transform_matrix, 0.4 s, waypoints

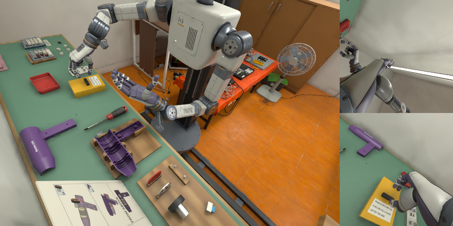R 556 -233 893, 3 0 -100, 99 -13 3, 33, tips 15 23 125, 24 71 126, 6 71 125, -10 40 66, -21 39 60. L 505 117 1073, 9 -7 99, -70 70 11, 96, tips 15 24 116, 21 -118 117, 4 -118 118, -13 -119 114, -29 -115 94. Base. Camera 766 497 1399, -54 -42 -73, -72 68 14
right matrix: 0.127 0.991 0.033 0.556 0.992 -0.127 0.000 -0.233 0.004 0.033 -0.999 0.893; gripper: 0.033; thumb: 0.015 0.023 0.125; index: 0.024 0.071 0.126; middle: 0.006 0.071 0.125; ring: -0.010 0.040 0.066; little: -0.021 0.039 0.060
left matrix: 0.708 -0.701 0.088 0.505 0.706 0.704 -0.071 0.117 -0.012 0.112 0.994 1.073; gripper: 0.096; thumb: 0.015 0.024 0.116; index: 0.021 -0.118 0.117; middle: 0.004 -0.118 0.118; ring: -0.013 -0.119 0.114; little: -0.029 -0.115 0.094
base: 0.000 0.000 0.000

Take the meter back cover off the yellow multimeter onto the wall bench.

right matrix: 0.118 0.993 0.026 0.556 0.993 -0.118 -0.006 -0.234 -0.002 0.027 -1.000 0.848; ring: -0.010 0.041 0.067; little: -0.021 0.038 0.060
left matrix: 0.709 -0.699 0.093 0.505 0.705 0.706 -0.070 0.118 -0.017 0.115 0.993 1.074; ring: -0.013 -0.118 0.115
